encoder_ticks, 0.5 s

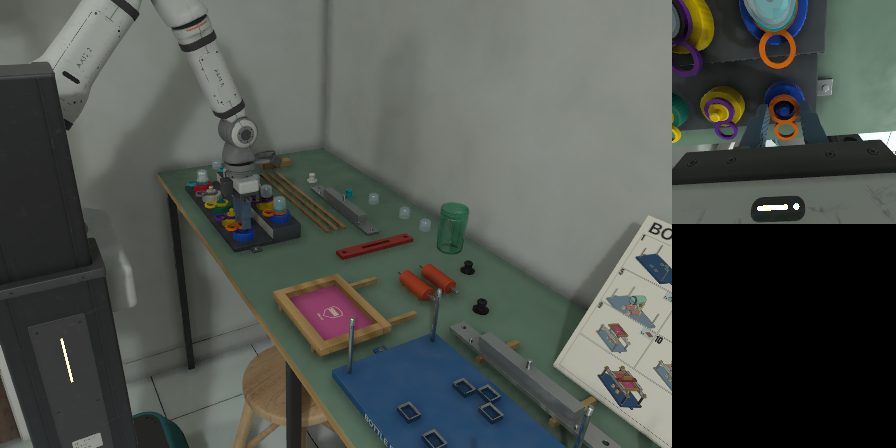R joints 84 34 125 -1 21 7, 107 -422 57, 0 0 -100, -100 0 0, 35. Torso joints 527. Base. Camera -986 -26 631, 76 -46 -45, -50 -86 3
2999,2429,3469,2042,2292,2128,35,527,0,0,2048

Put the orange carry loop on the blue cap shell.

2999,2444,3468,2042,2278,2129,31,527,0,0,2048
